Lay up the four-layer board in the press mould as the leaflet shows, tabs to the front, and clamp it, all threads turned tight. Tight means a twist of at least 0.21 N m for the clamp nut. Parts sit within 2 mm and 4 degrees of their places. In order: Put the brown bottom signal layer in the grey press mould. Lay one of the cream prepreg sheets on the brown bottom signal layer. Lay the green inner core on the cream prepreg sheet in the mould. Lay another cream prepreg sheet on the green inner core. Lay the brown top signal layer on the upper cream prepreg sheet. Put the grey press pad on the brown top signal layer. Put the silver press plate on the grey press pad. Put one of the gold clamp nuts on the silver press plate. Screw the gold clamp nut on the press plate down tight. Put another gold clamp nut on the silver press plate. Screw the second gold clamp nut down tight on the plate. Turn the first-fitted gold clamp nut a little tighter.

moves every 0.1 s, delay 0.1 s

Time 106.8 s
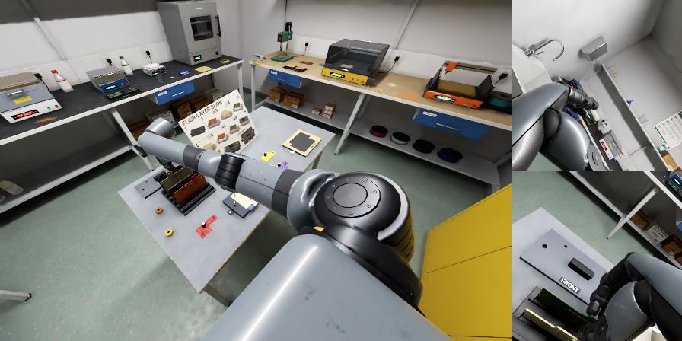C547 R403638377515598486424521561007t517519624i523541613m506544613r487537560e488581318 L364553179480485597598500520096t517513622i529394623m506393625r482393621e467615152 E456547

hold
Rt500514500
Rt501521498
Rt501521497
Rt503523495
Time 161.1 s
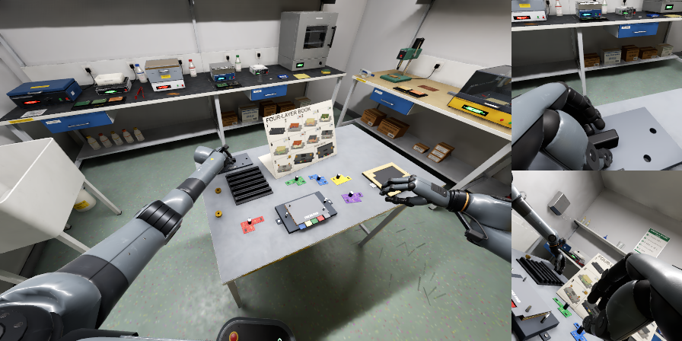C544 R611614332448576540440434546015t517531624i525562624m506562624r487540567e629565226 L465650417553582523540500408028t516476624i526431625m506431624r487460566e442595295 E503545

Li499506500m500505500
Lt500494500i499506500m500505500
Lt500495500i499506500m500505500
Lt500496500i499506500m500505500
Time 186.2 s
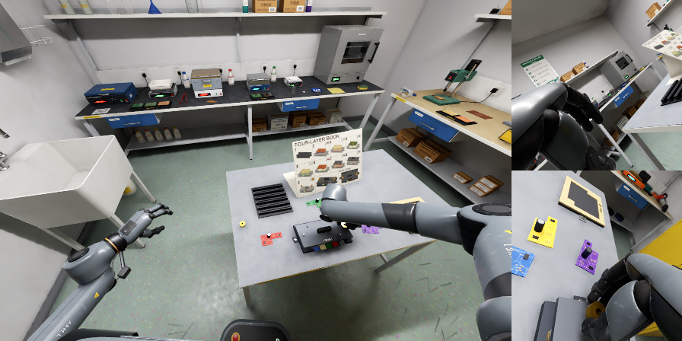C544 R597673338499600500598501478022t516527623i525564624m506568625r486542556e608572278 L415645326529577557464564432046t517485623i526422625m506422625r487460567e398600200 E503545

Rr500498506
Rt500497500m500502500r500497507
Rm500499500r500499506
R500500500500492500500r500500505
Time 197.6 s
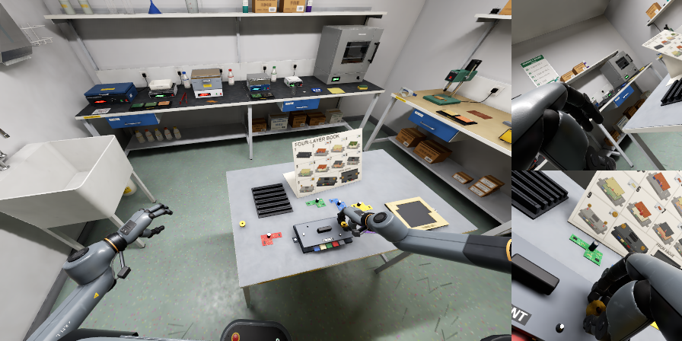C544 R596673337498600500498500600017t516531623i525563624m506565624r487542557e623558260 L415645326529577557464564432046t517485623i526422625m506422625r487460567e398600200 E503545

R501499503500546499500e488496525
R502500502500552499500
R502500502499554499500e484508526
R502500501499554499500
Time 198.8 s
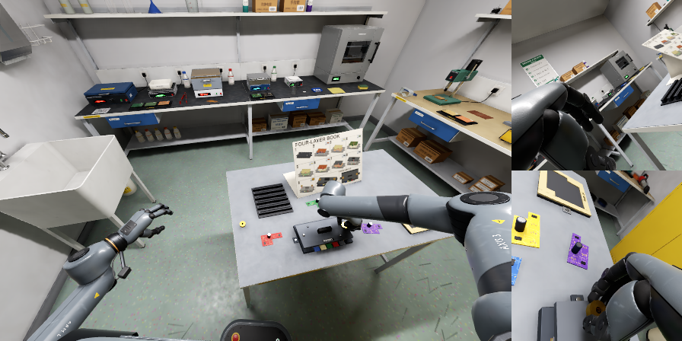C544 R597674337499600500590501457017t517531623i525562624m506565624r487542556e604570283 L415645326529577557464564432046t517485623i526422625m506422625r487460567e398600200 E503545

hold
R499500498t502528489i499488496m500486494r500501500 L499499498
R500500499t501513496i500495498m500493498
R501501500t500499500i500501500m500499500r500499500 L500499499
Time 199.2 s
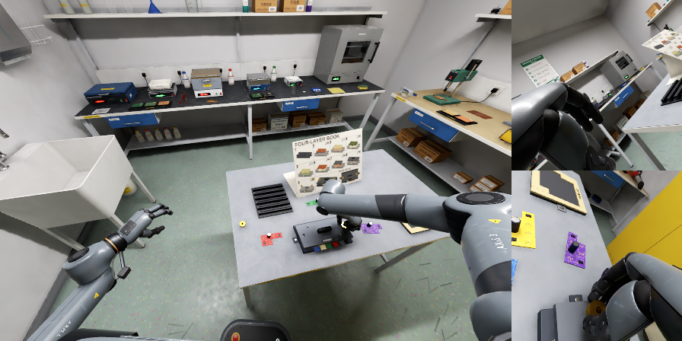C544 R597674337499600500590501456017t517530623i525563624m506565624r486543556e603570283 L414645325529577557464564432046t517485623i526422625m506422625r487460567e398600200 E503545

R501501500500490500500t500499500m500501500r500499500
R500501500500475500500t500499500i500502500m500502500e508490496
R499501500500461500500t500499500i500502500m500503500
R499500499500451500500t500498499i500504500m500504500
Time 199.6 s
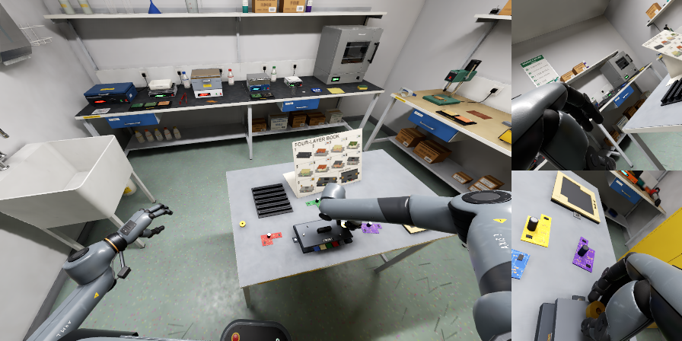C544 R597674338500600500599500488023t517527623i525565624m506567624r487542556e607567281 L415645326529577557464564432046t517485623i526422625m506422625r487460567e398600200 E503545

R499500498500447501500i500502500
R499499498500446501500m500501500e521482479
R499499498500445501500t499500500m500498500
R498500499500445501500
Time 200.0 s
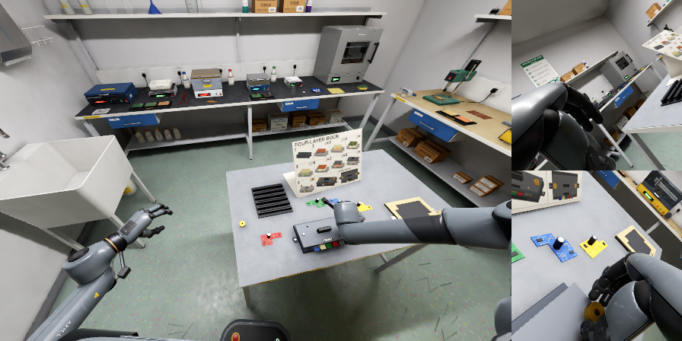C544 R597673338500600500578500563028t517524623i525567624m506569624r487542556e616560273 L415645326529577557464564432046t517485623i526422625m506422625r487460567e398600200 E503545

R499500499501445501500e517488475
R498500498501446501500t500502500
R499500497499455501500
R501500496499467501500
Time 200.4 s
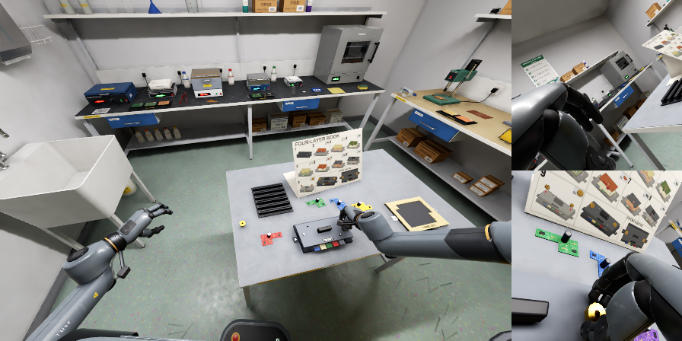C544 R597673338500600501513499599026t517524623i525567624m506568624r487542556e622556263 L415644326529577557464564432046t517485623i526422625m506422625r487460567e398600200 E503545

R500500498500474501500t500502499
R499500498500476500500t500502499
R499500498499476500500t500501500
R501500498499476500500
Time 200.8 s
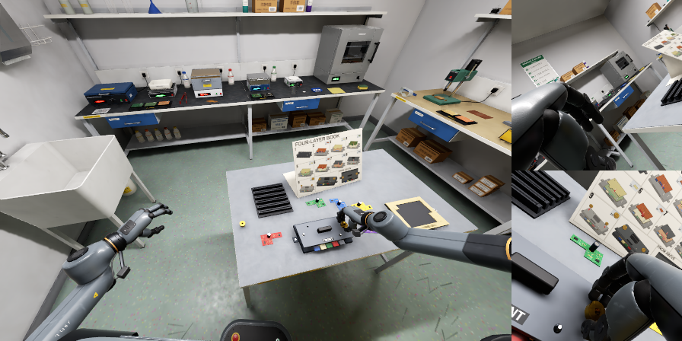C544 R596672337499600501477499597025t517526622i525567624m506568624r487542556e624564254 L415644326529577557464564432046t517485623i526422625m506422625r487460567e398600200 E503545

R501500499500476500500
R501500499500469500500
R501500499500458500500
R500500500500450501500t500499500
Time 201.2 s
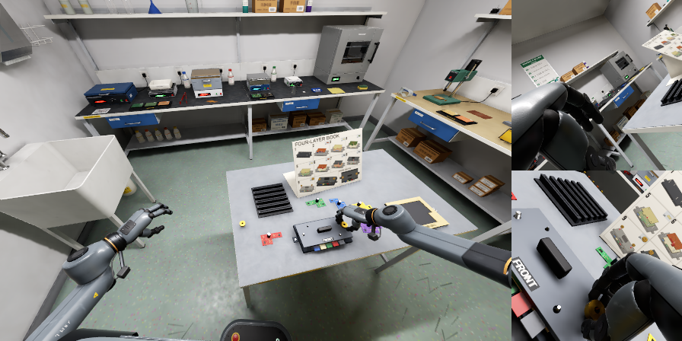C544 R597672337500600501433499574025t517526623i525567624m506568624r487542556e623576249 L415644326529577557464564432046t517485623i526422625m506422625r487460567e398600200 E503545

R500500500499447501500t500499500i500499500
R500500500499451500500
R500499500500459499500t500498500i500501500m500501500r500499504
R500498500500472499500i500502501r500499505
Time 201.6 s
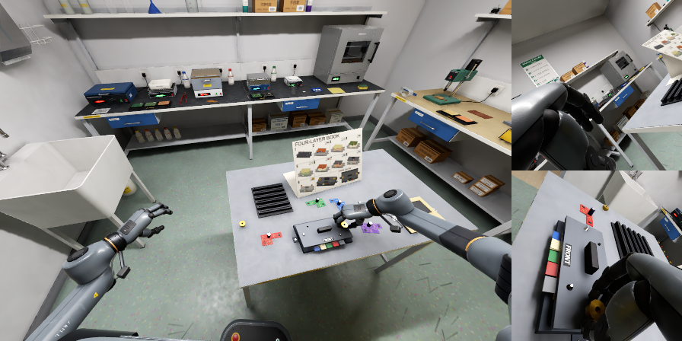C544 R597672336498600502401498511026t517525623i525566624m506568624r487541557e615582262 L415644326529577557464564432046t517485623i526422625m506422625r487460567e398600200 E503545

R500499500499487499500t500499501i500503501r500499507
Rm500501501r500499506
R500500500r500500505
hold
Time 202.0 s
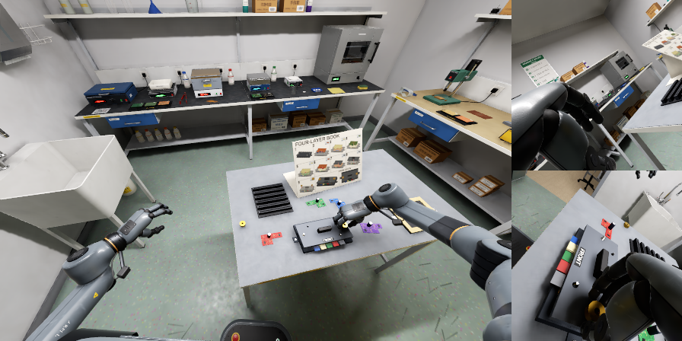C544 R597672337499600501400499500029t517524624i526569625m506569625r487540565e612582266 L415644326529577557464564432046t517485623i526422625m506422625r487460567e398600200 E503545

Rm500501500
R500500500t500504500i500497500m500497500r500500501
R501500499t500506500i500495500m500494500
Rt500506500
R501500499t500505500i500495500m500497500
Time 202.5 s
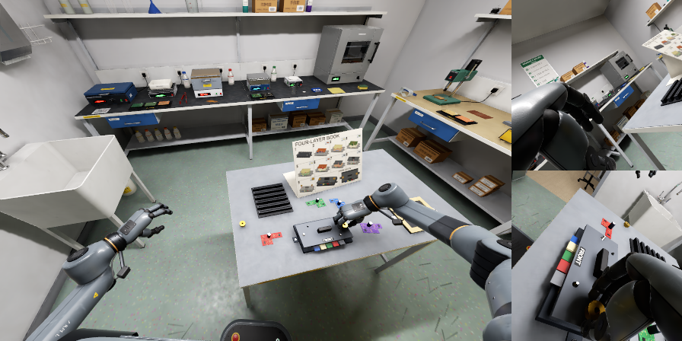C544 R597672337499600501400499500023t517527624i525566625m506567625r487540567e613582266 L415644326529577557464564432046t517485623i526422625m506422625r487460567e398600200 E503545

Rt500502499i500499500m500498499
Rt502514496i500494498m500492497r500500499
R501501499500502501500t503526491i499488496m500486494r500500497
R500500499500515501500t503527490i499487496m500485494
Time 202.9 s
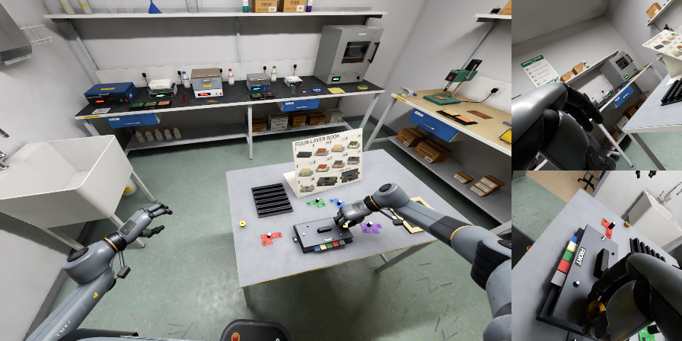C544 R598672336498600501400498501019t516530623i525564624m506566625r487540566e613582265 L415644326529577557464564432046t517485623i526422625m506422625r487460567e398600200 E503545

R499500499500531500500t503524491i499489496r500500497
R499500499500544500500t504525491i499488496r500500497
R499500500500552500500t504528489i499486495m500484493r500500497e521483465
R499500500500555500500t505531487i499485495m500482492r500500497
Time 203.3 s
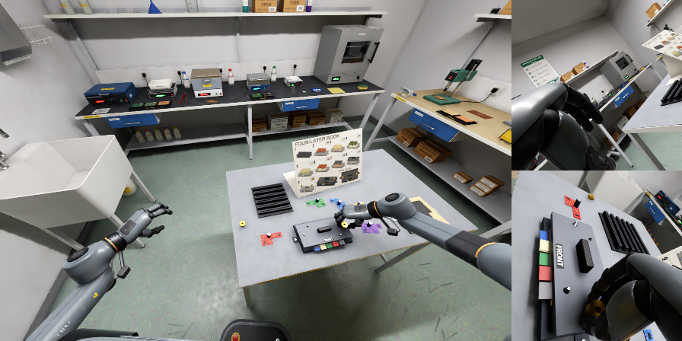C544 R597672337499600500419499558018t516530623i525564624m506565625r487540562e621578252 L414644326529577557464564432046t517485623i526422625m506422625r487460567e398600200 E503545

R499500500500554500500t505533486i499484495r500500497
R499500500500541500500t505532486i499484494
R499501500501527500500r500501497
R499501500501521500500
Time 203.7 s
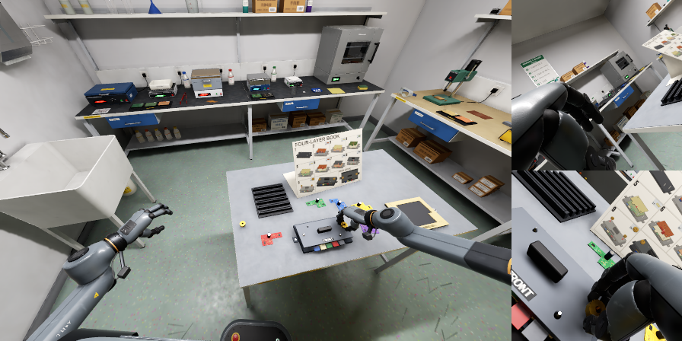C544 R597673337499600500468500595017t516531623i525563624m506565625r487541559e625568251 L415644326529577557464564432046t517485623i526422625m506422625r487460567e398600200 E503545

R499500501500520500500
R499500501500521500500e493474527
R499500501500522500500t505531487i499485495r500501499
R499500502500532500500
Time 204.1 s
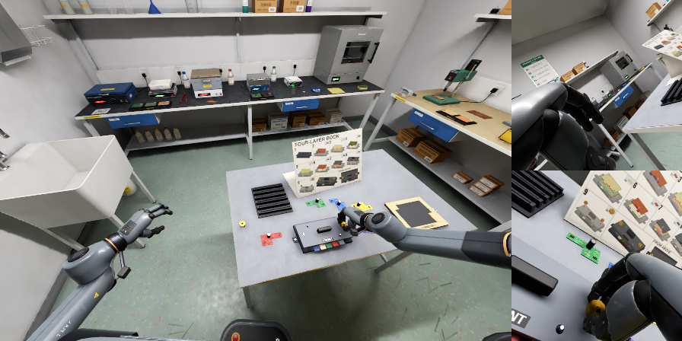C544 R596673337498600501500499600017t516531623i525563624m506565625r487542557e622557261 L415645326529577557464564432046t517485623i526422625m506422625r487460567e398600200 E503545

R500500503500544500500
R501500502499552499500
R501501502499555499500t504530488i499486495m500484493r500501500
R501501502499556499500
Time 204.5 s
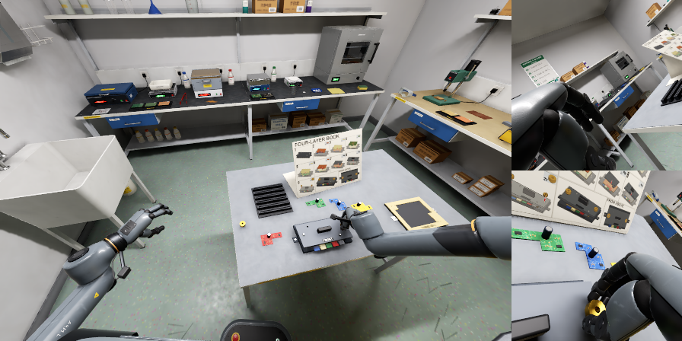C544 R597674337498600501568501573017t517530623i525563624m506565625r486542556e617558271 L415645326529577557464564432046t517485623i526422625m506422625r487460567e398600200 E503545

R501500501499556499500e480516524
R502501501499556499500t503529488
R502501501500556500500e477517522
R502500500500551500500 L501500500
